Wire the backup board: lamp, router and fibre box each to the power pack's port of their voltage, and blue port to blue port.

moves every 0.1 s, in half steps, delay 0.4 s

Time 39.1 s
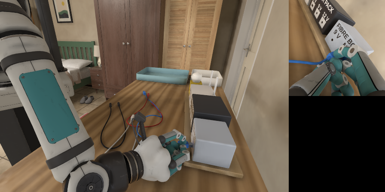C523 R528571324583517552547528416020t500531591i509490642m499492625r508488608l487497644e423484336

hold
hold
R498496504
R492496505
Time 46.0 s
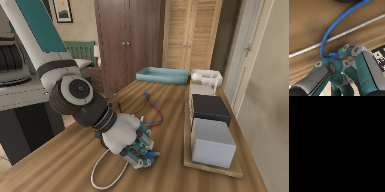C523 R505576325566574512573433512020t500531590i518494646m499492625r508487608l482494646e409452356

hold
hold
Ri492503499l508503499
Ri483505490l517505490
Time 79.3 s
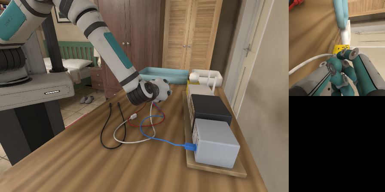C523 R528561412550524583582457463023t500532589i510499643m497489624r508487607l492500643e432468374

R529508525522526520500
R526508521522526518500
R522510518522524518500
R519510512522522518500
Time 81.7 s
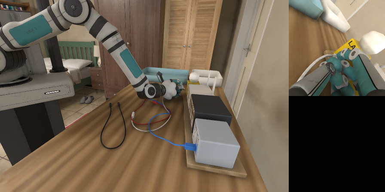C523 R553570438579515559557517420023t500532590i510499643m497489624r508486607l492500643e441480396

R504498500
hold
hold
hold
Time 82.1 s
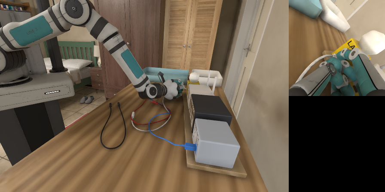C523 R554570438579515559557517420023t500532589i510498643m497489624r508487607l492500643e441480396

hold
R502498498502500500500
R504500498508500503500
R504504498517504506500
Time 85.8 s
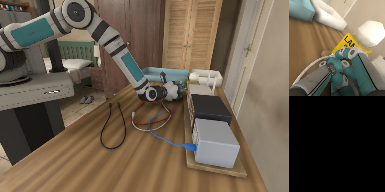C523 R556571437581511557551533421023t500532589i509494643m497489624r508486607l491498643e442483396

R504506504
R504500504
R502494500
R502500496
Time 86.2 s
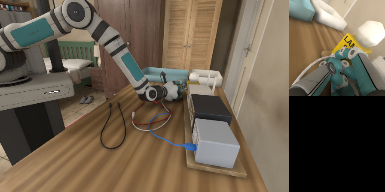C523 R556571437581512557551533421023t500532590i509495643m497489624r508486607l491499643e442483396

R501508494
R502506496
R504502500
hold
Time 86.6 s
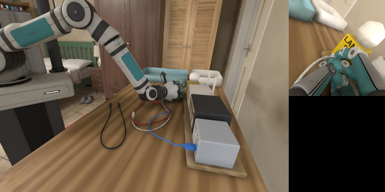C523 R556571437581512557551533421023t500532589i509495643m497489624r508486607l491499643e442483396

R502500500
hold
hold
R504504500
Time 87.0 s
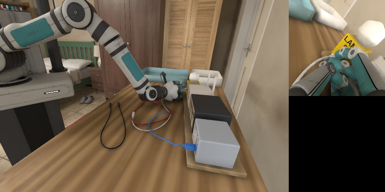C523 R556571437581512557551533420023t500532590i509495643m497489624r508486607l491499643e442483396

R504506500
R504498504
R504492504
R504496498
R501502490
R504502498
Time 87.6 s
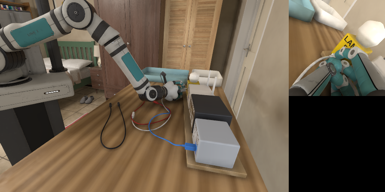C523 R556571437581512557551533420023t500532589i509495643m497489624r508486607l491499643e442483396

R505498510500500498500
R501496508494500501500
R498492500486500501500
R498492498482500502500
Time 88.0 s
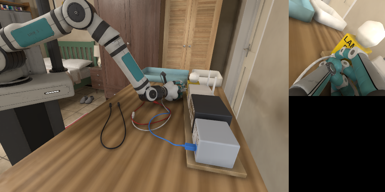C523 R556571437581511557551533421023t500532590i509495643m497489624r508486607l491499643e442483396

R498492498484500502500
R498494498490500501500
hold
hold
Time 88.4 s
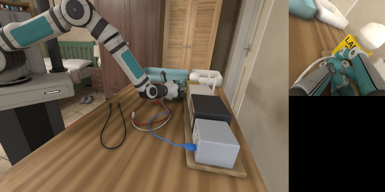C523 R556571438581517556551528419023t500532589i509496643m497489624r508486607l491500643e441481396

Ri500499498l500498498
Ri508497500l492497500
Ri508497500l492497500
Ri508498500l492497500
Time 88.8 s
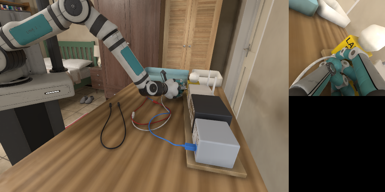C523 R556570437581521555551524417023t500532590i509497643m497489624r508486607l491500643e440479397

Ri507498499l490497501
Ri503499499l490498503
Ri501500500l490499505
Rl495502504
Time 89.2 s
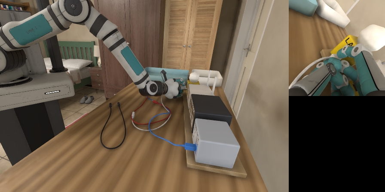C523 R556570437581521555550524417023t500532589i514495642m497489624r508486607l486498643e440478396

Rl499504502
Rl504506500
Rl508506498
R498500500l510505496
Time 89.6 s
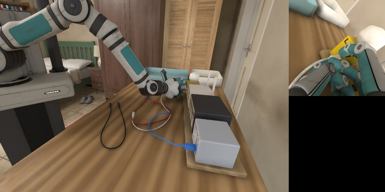C523 R556570437581521555550524417023t500532590i519493641m497489624r508486607l479495645e440478396

Rl509502494
R496496496496500500500i499500502l502497499
R491496491492500501500l497492502
R488494483486500501500l493488504
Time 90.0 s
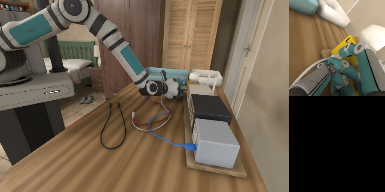C523 R556570437581521555550524417023t500532589i519494642m497489624r508486607l484501645e440478397

R484494480482500502500l492489504
R472484483i499500501l498499502
R463476490494498501500i499501502l502505500
R461476496493488493500m490493484l504506499
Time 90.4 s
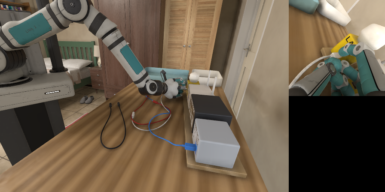C523 R555570436581524554550521416023t500532590i519493643m497489624r508486607l487496644e440477396

R466482498488478483500i499501502l504503500
R470488499486474477500
R470488499486472477500
R468488501486470477500
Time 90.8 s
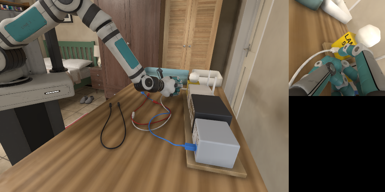C523 R549567433580528553551514415023t500532589i518494645m497489624r508486607l483494646e436471395

R466488502486470477500
R466490503486472477500
R466490505486472477500
R464490506486470479500
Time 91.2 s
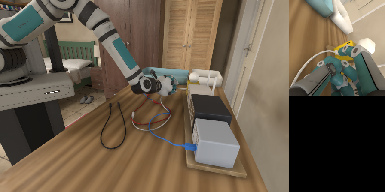C523 R544565433574523564566499425023t500532589i517494647m497489624r508486607l486495647e435469391

R464490504486470479500r504497486
R464490506486472477500
R462490506486472477500
R463490508486472477500
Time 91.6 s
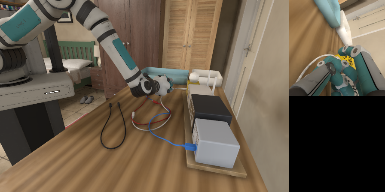C523 R536563434561519577579477443024t500532590i517495647m497489624r508486607l486495647e435469388

R463492508486470477500
R465494508484470478500
R465494508484472478500
R465492510486472477500
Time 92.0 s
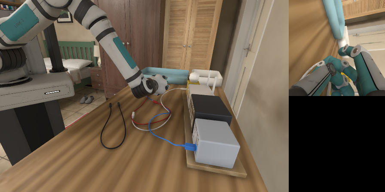C523 R528561436547520586584458464023t500532589i517495647m497489624r508486607l486495647e435469385

R463494510486472479500
R465496510486472479500
R465496510486470477500
R467496509486470477500
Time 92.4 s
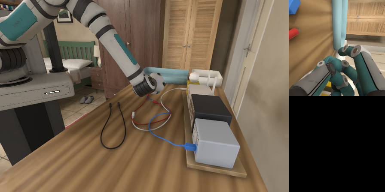C523 R520560437531524592580442488024t500532590i517495647m497489624r508486607l486495647e434468384

R469498509484472478500
R469498511484472478500
R469498511486472477500
R471500509486472479500
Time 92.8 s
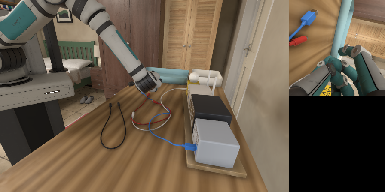C523 R512560439516530594570429511023t500532589i517495647m497489624r508486607l486495647e433467385

R475500509484472480500
R477500508484472478500
R477502508486470477500
R479502508486470477500
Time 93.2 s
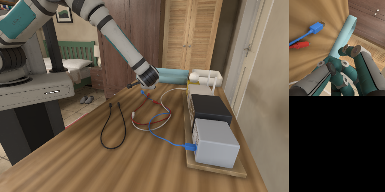C523 R506561442502539592553421532024t500532590i517495647m497489624r508486607l486495647e432465386

R481504508486472477500
R483504508484472478500
R484506506484472480500
R488504505486472479500
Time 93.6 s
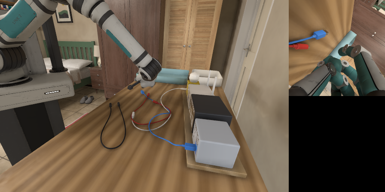C523 R501562443490550586531419550023t500532589i517495647m497489624r508486607l486495647e430463389

R490506505486472477500
R494506505486474477500
R496508502486476479500
R496506502488480485500
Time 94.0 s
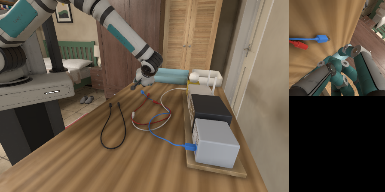C523 R498564444482561577506423563024t500532590i517495647m497489624r508486607l486495647e429461392

R498504500491484489500
R500502500495492492500
R498500500
hold
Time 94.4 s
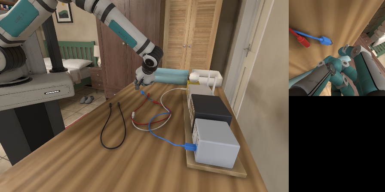C523 R497566445479572566482430569023t500532589i517495647m497489624r508486607l486495647e428460395

hold
Rl496499500
hold
hold
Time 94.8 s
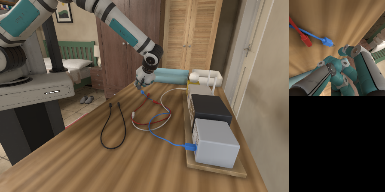C523 R497566444478575563475433570023t500532589i517495647m497489624r508486607l486495647e428460396

hold
hold
hold
hold
hold
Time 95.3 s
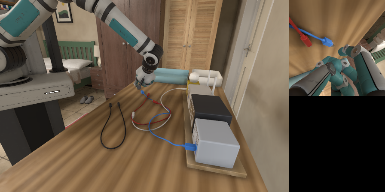C523 R497566444478575563475433570023t500532589i517495647m497489624r508486607l483495647e428460396

hold
R504516500500496500500
R508532499500494500500
R508540499
R504534500
R500526500500500500500
R498518500
hold
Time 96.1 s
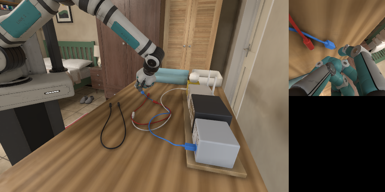C523 R498570444477574563474433570024t500532590i517495647m497489624r508486607l483494647e430463396

hold
hold
Ri486504494l513504495
Ri483505490l517505490
